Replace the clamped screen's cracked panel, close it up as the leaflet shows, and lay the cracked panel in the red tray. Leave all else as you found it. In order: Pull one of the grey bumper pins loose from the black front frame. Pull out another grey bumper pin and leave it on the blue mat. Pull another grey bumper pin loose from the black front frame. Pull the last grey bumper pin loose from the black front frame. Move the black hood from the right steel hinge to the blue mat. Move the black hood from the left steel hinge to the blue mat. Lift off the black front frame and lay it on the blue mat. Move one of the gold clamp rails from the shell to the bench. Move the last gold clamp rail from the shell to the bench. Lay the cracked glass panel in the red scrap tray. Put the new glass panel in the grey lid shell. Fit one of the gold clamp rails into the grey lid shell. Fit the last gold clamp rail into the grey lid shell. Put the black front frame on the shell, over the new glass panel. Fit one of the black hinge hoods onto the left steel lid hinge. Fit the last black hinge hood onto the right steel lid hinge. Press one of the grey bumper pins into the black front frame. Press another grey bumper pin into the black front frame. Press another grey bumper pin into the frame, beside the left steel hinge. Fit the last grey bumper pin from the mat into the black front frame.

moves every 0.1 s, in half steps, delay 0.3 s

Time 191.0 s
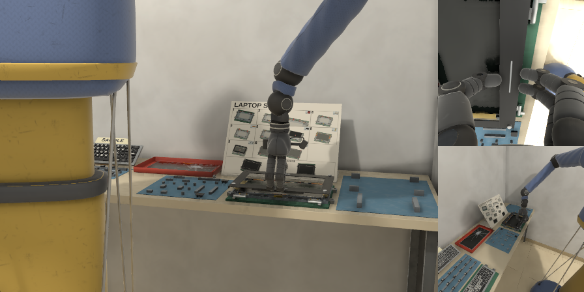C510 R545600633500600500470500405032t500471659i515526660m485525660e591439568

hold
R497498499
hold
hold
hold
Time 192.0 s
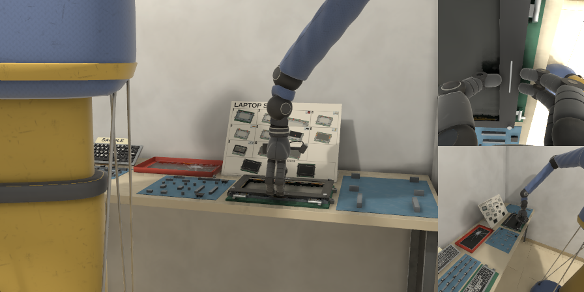C510 R545603633501600500470500405032t500471659i515526660m485525660e590441570

hold
R498498496
hold
hold
hold
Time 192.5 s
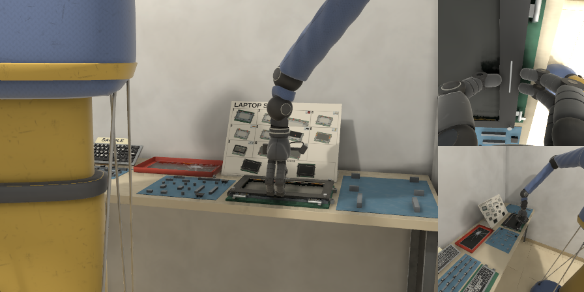C510 R545603633501600500470500405032t500471659i515526660m485525660e590441570

hold
hold
hold
R497496499
hold
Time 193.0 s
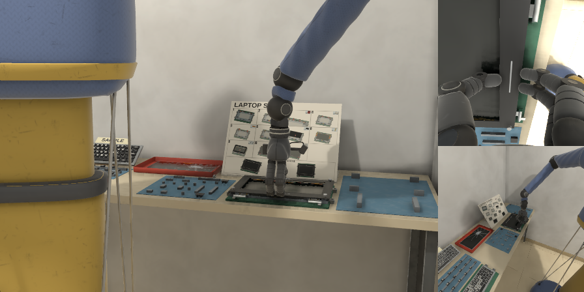C510 R545603633501600500470500405032t500471659i515526660m485525660e590441570

hold
hold
hold
R498496496t500502498
R498496495
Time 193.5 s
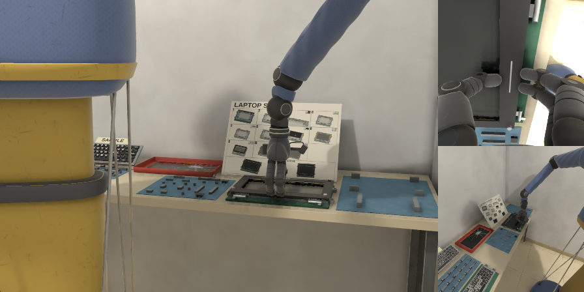C510 R545603633501600500470500405032t500471659i515526660m485525660e590441570

R497496493
hold
R498498495t500504499i500497500m500498500
hold
hold
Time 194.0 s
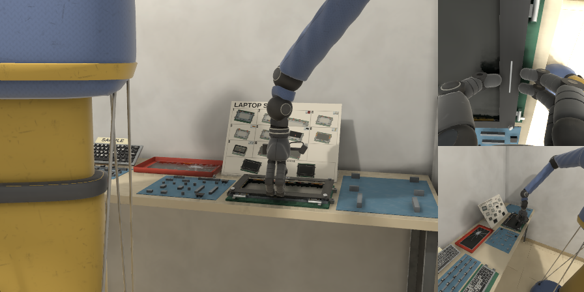C510 R545603633501600500470500405032t500471658i515526660m485526660e590441569

R498496496
hold
hold
R497496499
hold
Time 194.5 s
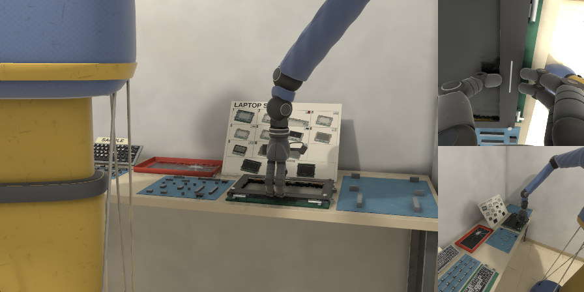C510 R545603632501600500470500405032t500471659i515525661m485526660e590441569

hold
R500496500
hold
hold
hold
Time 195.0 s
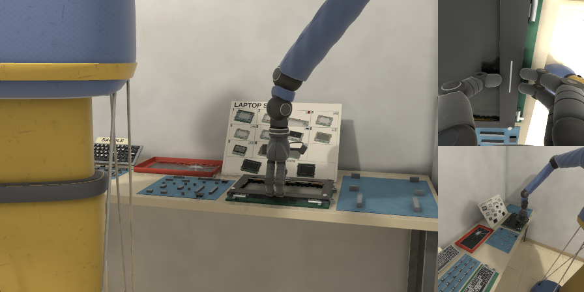C510 R545603632501600500470500405032t500471659i515525661m485525660e590441569

R497498499494500501500
R497500499488500503500
R497502499
hold
R499500498
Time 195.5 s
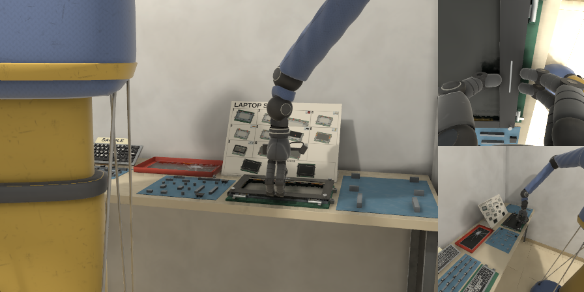C510 R545603632500600498470498405032t500471659i515525661m485525660e590441570

R499502498
hold
hold
hold
hold
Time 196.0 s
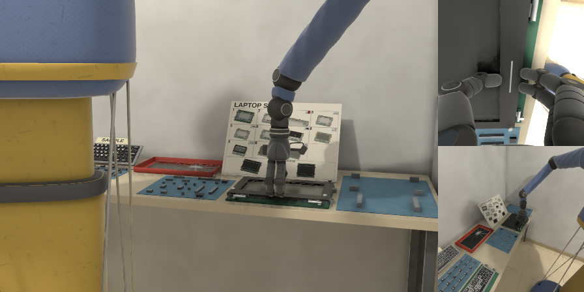C510 R545604632499600494470494405032t500472658i515526661m485526661e589443572

R497502499
hold
hold
Rt500502500i500496498m500496499
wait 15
R496502500
hold
hold
hold
hold
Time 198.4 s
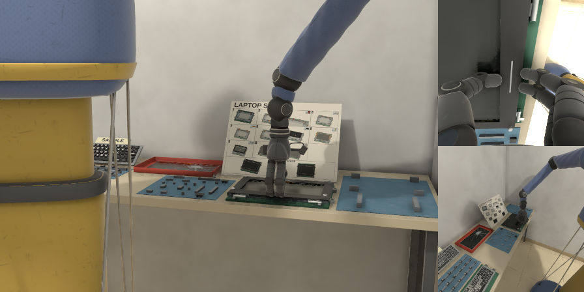C510 R545604633499600495470495405032t500472658i515526660m485526660e589443572

R499502498
hold
hold
Rt500501500i500498499m500498499
R497502499498500501500t500499500i500499500m500499500
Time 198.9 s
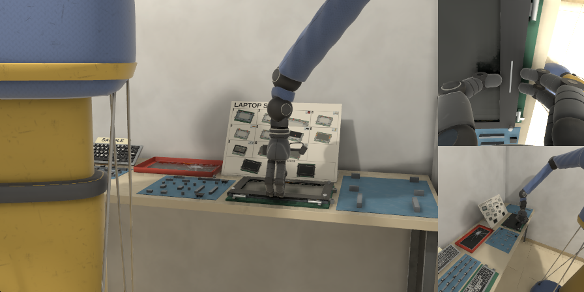C510 R545604633499600495470495405032t500472658i515526660m485526660e589443572

Rt500498500i500502500m500502500
Rt500497500i500503500m500503500
Rt500496501i500505500m500505500
Rt500493502i500507500m500507500
Rt500492503i500505500m500505500
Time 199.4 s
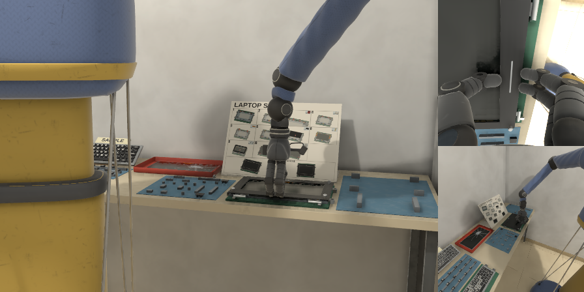C510 R545604633499600494470494405033t500471658i515526660m485526660e589443572

Rt500492503
hold
R499500498t500495502
R499496498
R499486498t500496502
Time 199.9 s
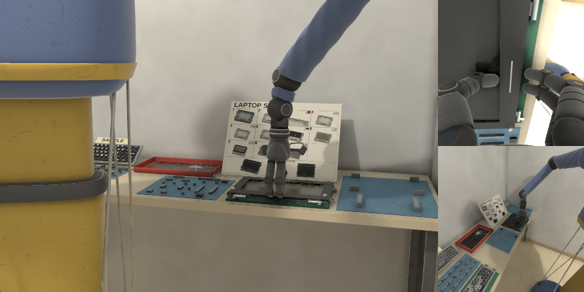C510 R545604633499600494470494405046t500465658i515533660m485533660e589443572

R491476500t500508501i500495500m500495500
R481468502t500512499
R459464505502500499500t500511499i500495500m500495500
R435464511t500505499i500495500m500495500e496500521
R415472515502500499500t500499499i500499499m500499499
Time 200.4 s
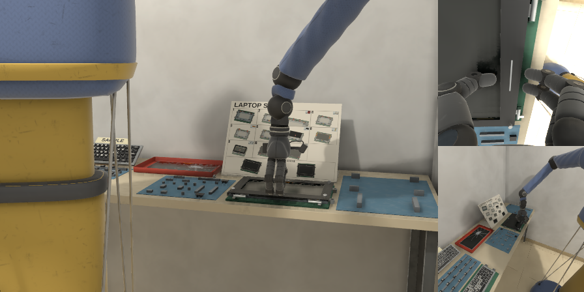C510 R545602633499600494470494405048t500463660i515533660m485533660e590442571

R397482523502500499500t500501499i500497499m500497499
R387492521502500499500t500498500i500499500m500499500
R389498520502500499500t500501499i500497499m500497499
R391498521504500498500t500501500i500499500m500499500
R389498520t500502500i500499500m500499500e468536577
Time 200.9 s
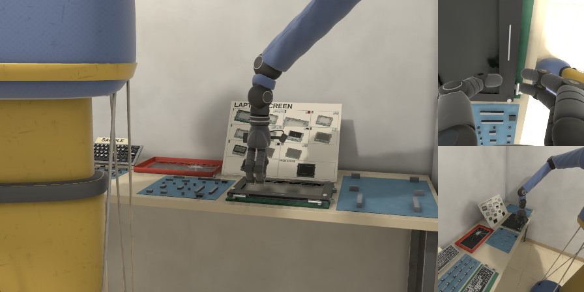C510 R527595636499600496470496405032t500472658i515527660m485527660e588444578

R394502518503500501500t500501501i500500501m500500501
R400508520503500501500t500502500i500499500m500499500
R417516514502500499500t500499500i500500501m500500501
R435522511502500499500t500499500
R459522505t500499500
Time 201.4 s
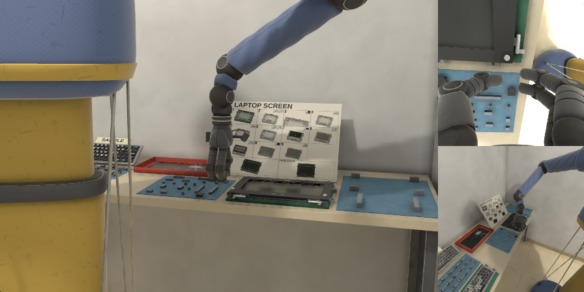C510 R502595642500600498470498405029t500474658i515525659m485525659e580454597

R481520502
R493512499
hold
hold
R499498498
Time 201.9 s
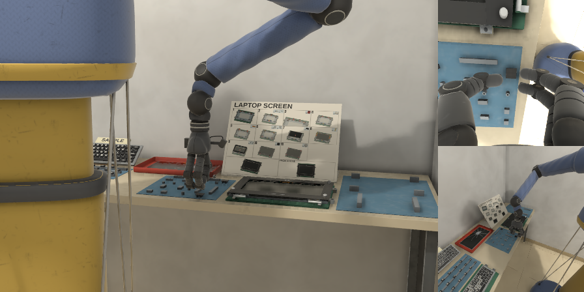C510 R485601646500600499469500405029t500473658i515525661m485525661e572463609

hold
R499502498
R498508496
R498514496
R499516498
R497514499
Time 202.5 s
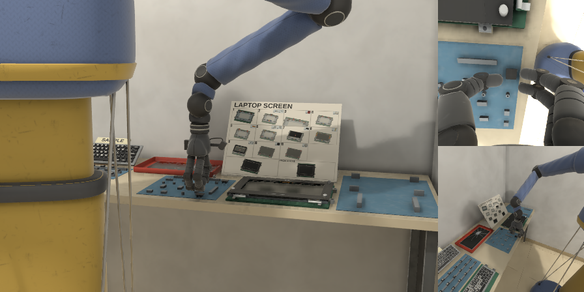C510 R485602646500600500470500405029t500474658i515525661m485525661e572463609

R497510499
R499506498
hold
hold
Rt500504500i500495499m500495499
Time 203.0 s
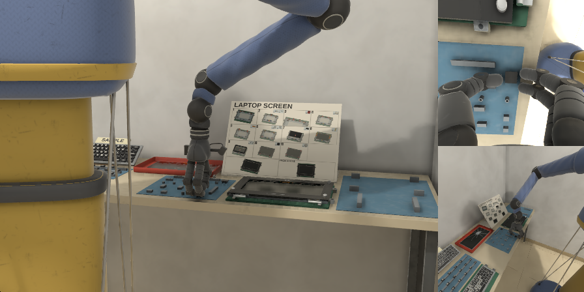C510 R485607645500600499470500405029t500474658i515525661m485525661e571465610

Rt500505500
Ri500495500m500495500
Rt500503500i500495500m500495500
Rt500503500i500495500m500495500
Rt500503500i500495500m500495500
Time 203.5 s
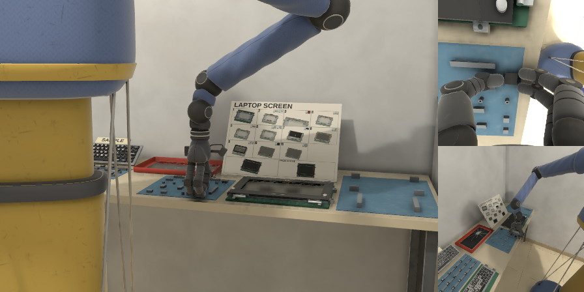C510 R485607645500600500470500405023t500477658i515522660m485522660e571465609

Rt500500499i500499499m500499499
Rt500501498i500499499m500499499
R497498499t500502498
R497488497t500504498i500498499m500497499
R498478496502498499500
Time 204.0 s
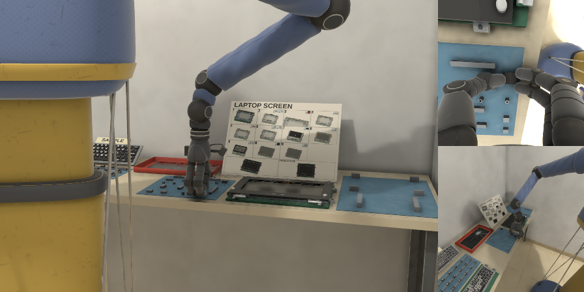C510 R485607645500600500470500405016t500479659i515517660m485517660e571465609

R503476497502492499500t500503499
R507480495500484500500
R515480494498476501500e512478488
R520478491498468501500
R522476490498462501500
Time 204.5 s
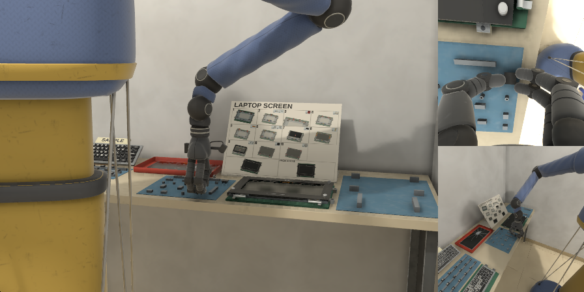C510 R485604645500600500472500404016t500479658i515517660m485517660e572464608

R521476489499460503500
R522476490501462502500
R524480490500462500500
R524482490498462501500
R526482489498460501500
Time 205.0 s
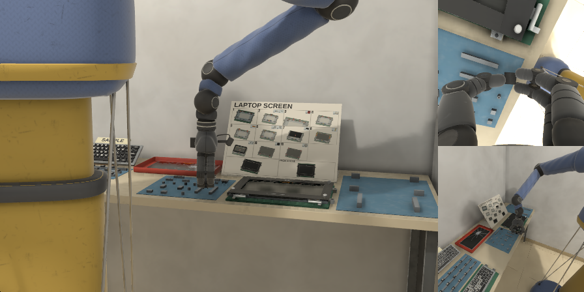C510 R490600644499600499497499400016t500478659i515517660m485517660e576458604

R526484489499460503500
R526488489501462502500
R526492489501462502500
R527494486498462501500
R529494487498460501500
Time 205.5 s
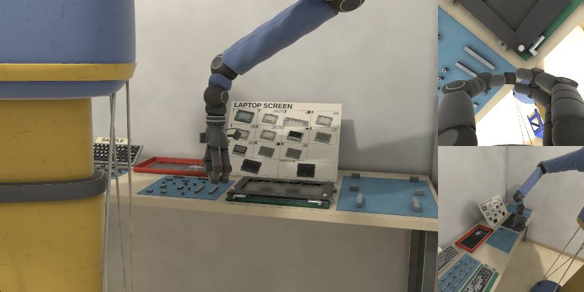C510 R497595641498600498536498407016t500478659i515517660m485517660e580454597

R529496487500460500500e512482477
R529496487500462500500e512482477
R529496487499462503500e511482476
R527498488499462503500
R526502491500462500500
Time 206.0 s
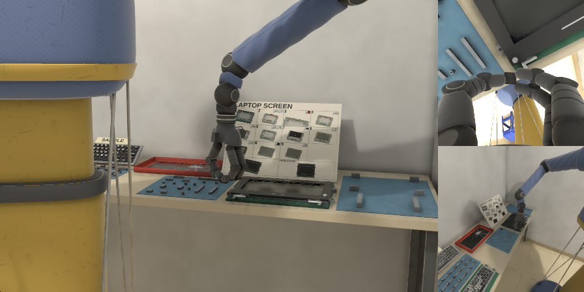C510 R505594638498600496566499425016t500478659i515517660m485517660e583450591

R526506489500462500500
R526510489500464500500
R523510488500468500500
R516508491500476500500
R508508494500486500500
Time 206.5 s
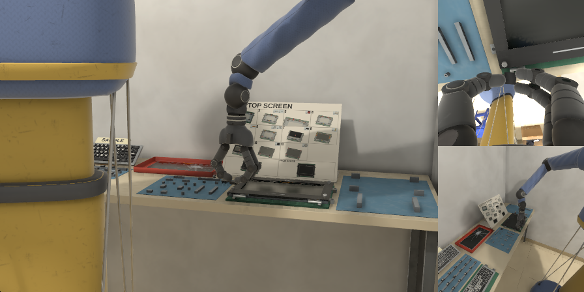C510 R513595636498600495588499452016t500478659i515517660m485517660e585447586

R503510497500494500500
R498506496
hold
hold
R499498498
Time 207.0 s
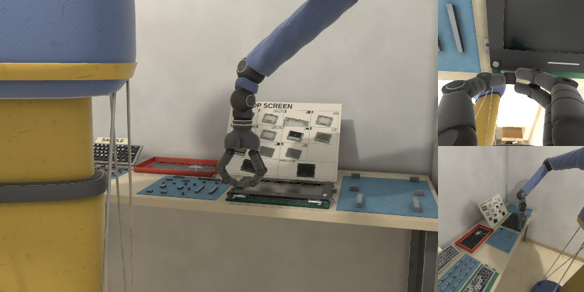C510 R517598634499600494595500470016t500478659i515517660m485517660e585447585

hold
R499504498
R501508497
R501510497
R499508498
R497506499
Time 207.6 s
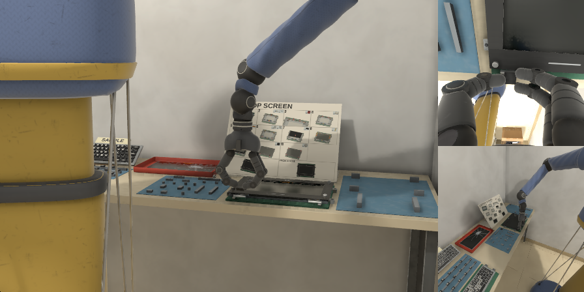C510 R517599634499600494595500470016t500478659i515517660m485517660e585447585

R497504499t500504498i500498500
R498504496
R498502496
hold
hold
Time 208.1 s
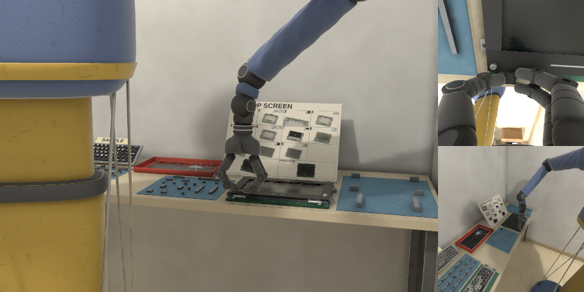C510 R517602634499600494595500470016t500478659i515517660m485517660e585448586

R499500498
R500504500
R498506501
R497504499
hold
hold
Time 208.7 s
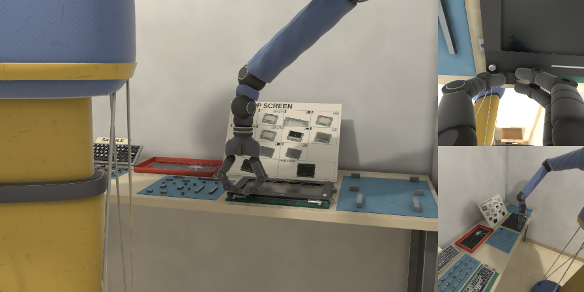C510 R517603634499600494595500470016t500479659i515517660m485517660e585449586

Rt500502499i500499500m500499500
Rt500501500i500500501m500500501
Rt500498500i500502500m500502500
Rt500497500i500503500m500503500
Rt500495500i500505501m500505500
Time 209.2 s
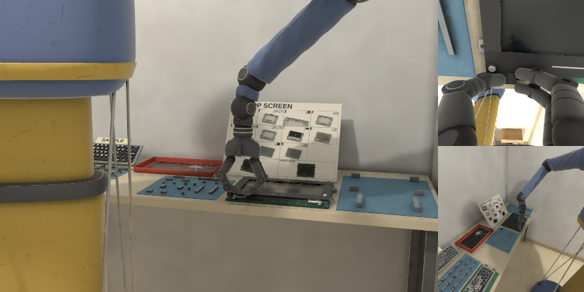C510 R517603634499600495595499470016t500478659i515517659m485517660e585449586

Rt500495500i500508502m500507500
Rt500498500i500509502
Ri500509503m500503500
Ri500508503
Ri500507503
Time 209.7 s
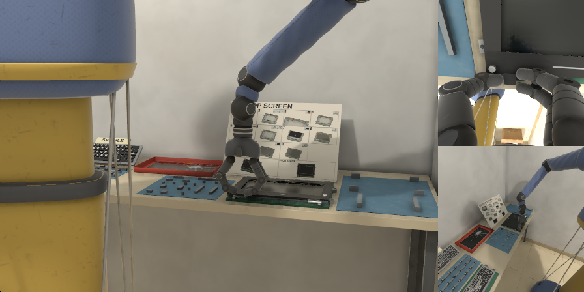C510 R517604634499600494595499470025t500474659i515519658m485522660e585449587

R500498496503500501500i500507504
R500492496510500498500
R500486496512500497500
R498482496
R490484498i500498499
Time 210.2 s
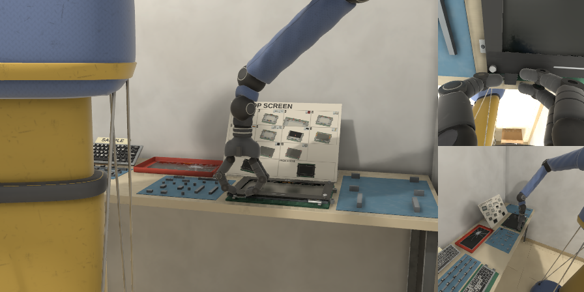C510 R517604634499600495595500470029t500473659i515525659m485525660e585449586

R480488498i500496498
R470494496i500495498
R467500495
R473504492
R487508495
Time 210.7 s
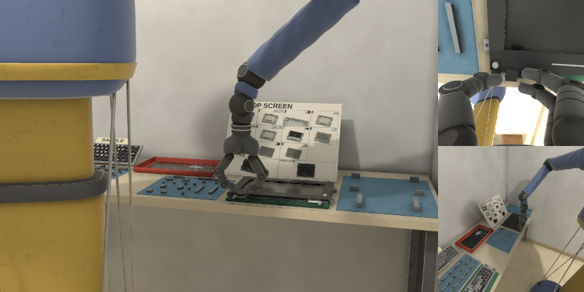C510 R516601634500600500595500470031t500473659i515528661m485525660e586448584

R497510497
R499510498
R498506496
hold
Ri500501502
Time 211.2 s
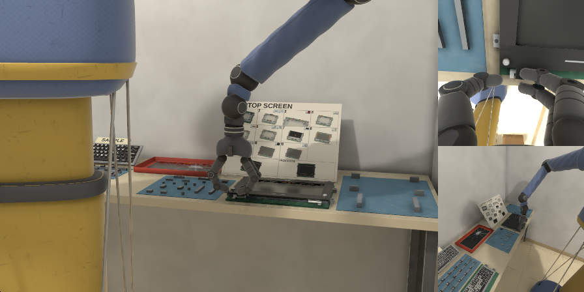C510 R511603633500600500595500470029t500473659i515525660m485525660e584450587

hold
Ri500501503
R497494497
R497484497
R496476502500504500500
R498474510500510500500i500499500
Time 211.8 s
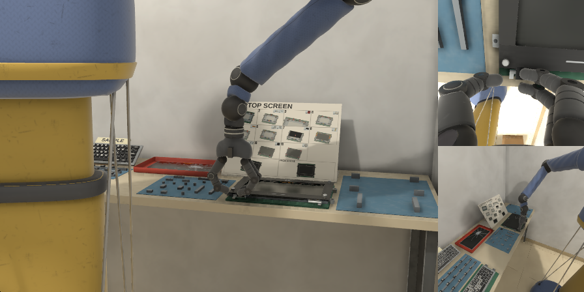C510 R511603633500600500595500470029t500474659i515524659m485525660e584451587

R498474520500520500500i500499499
R495474533500528500500
R494476542500536500500e493494523
R493482544500538500500
R496488545500538500500
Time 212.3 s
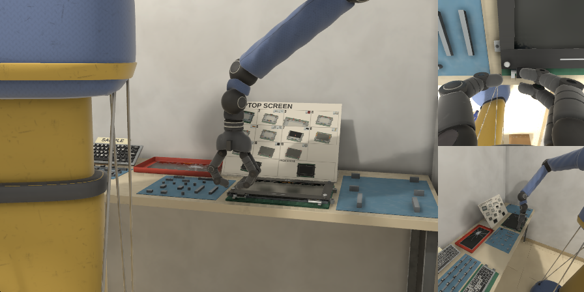C510 R511598636500600501592500460029t500474659i515525661m485525660e585449586

R494494546498540501500
R495496548500540500500
R493496549500540500500
R493496549500540500500
R493496549499538498500
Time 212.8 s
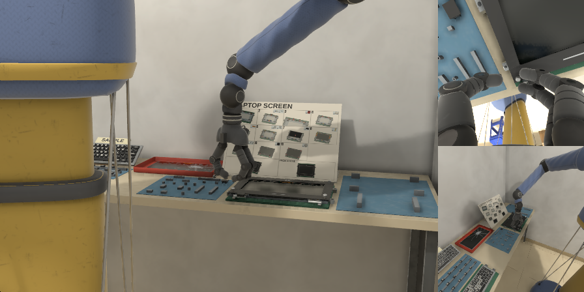C510 R510595649500600500573500431029t500474659i515524660m485525660e582449593

R495498548499538498500
R493498549502540499500
R495496548502540499500
R495496548500540500500
R493496549500540500500
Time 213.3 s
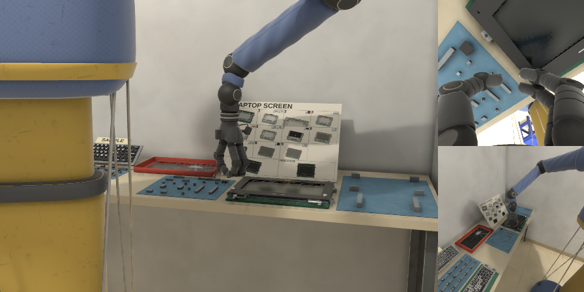C510 R509595660500600499547500412029t500474659i515524660m485525660e578452601

R493496549502538499500e481506532
R494498546502538499500
R495500544500538500500
R495506544500540500500
R495514544500538500500
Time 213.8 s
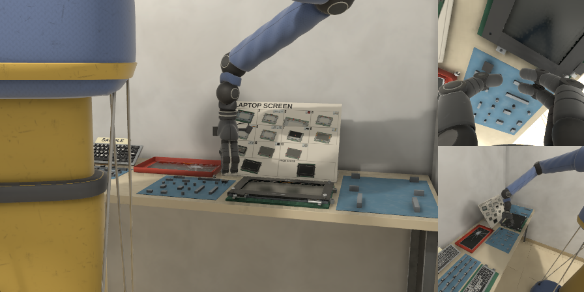C510 R508595675500600500509500400029t500474659i515524660m485525660e574455608

R495518539502534499500
R494516531502528499500
R496514517501518497500
R497514508500508500500
R498510501500502500500
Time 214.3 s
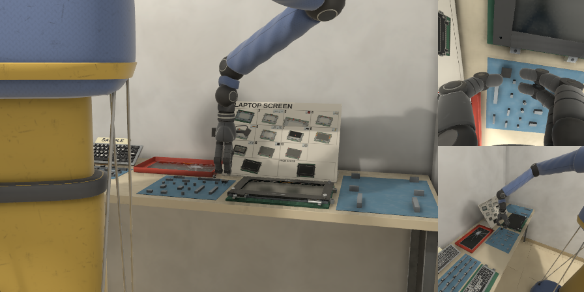C510 R507599687500600500476500403029t500474659i515524660m485525660e569459615

R499504498
hold
hold
hold
R499504498
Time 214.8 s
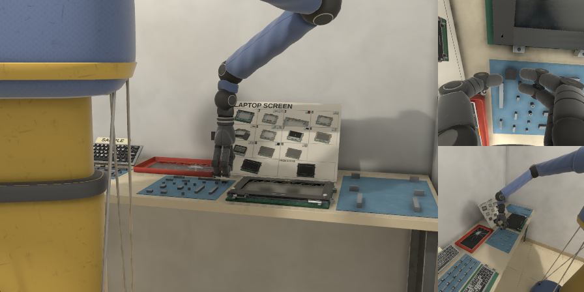C510 R507602688500600500470500405029t500474659i515524660m485525660e567461618

R497512499
R497516499
R497516499
R498512496
R498508496
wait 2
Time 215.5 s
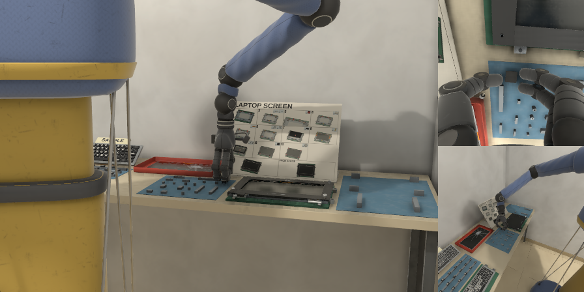C510 R507605689500600500470500405029t500474659i515524660m485525660e566463618

Rt500504500i500495500m500496501
Rt500505500
Ri500495500m500495501
Rt500503500i500495500m500495500
Rt500503500i500495500m500495500
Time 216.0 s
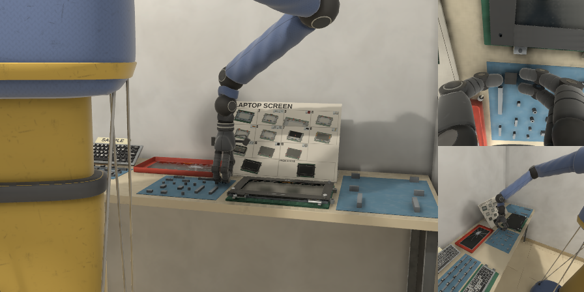C510 R507607688500600500470500405028t500474659i515524660m485525660e566464618

Rt500503500i500495500m500495500
R497498499t500499499i500499499m500499500
Rt500501498i500498498m500499499
Rt500503497i500497498m500498498
Rt500504498m500498499
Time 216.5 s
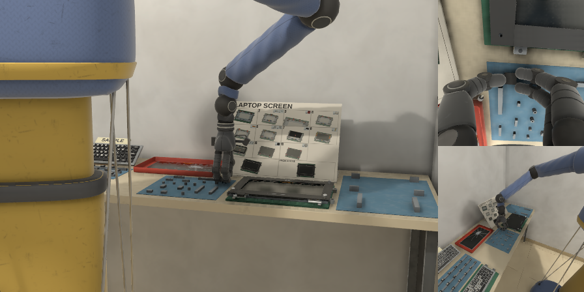C510 R507607688500600500470500405016t500479659i515517661m485518660e566464618

R499496498t500505498i500496499m500497499
R499486498
R500476496502502499500
R506472489500508500500i500496498
R516472476500516500500
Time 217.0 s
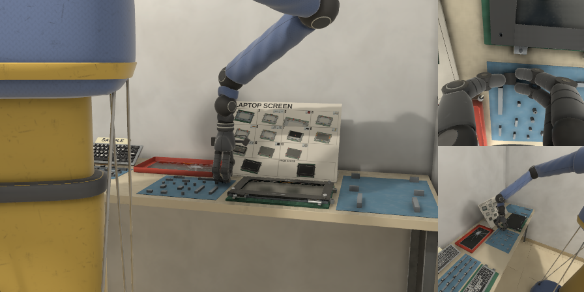C510 R507607689500600500470500405016t500479658i515516660m485518660e566464618

R530466463499526498500e529476466
R541460449497532499500e536468454
R551460441497536499500
R556466434497538499500
R553478436497538499500
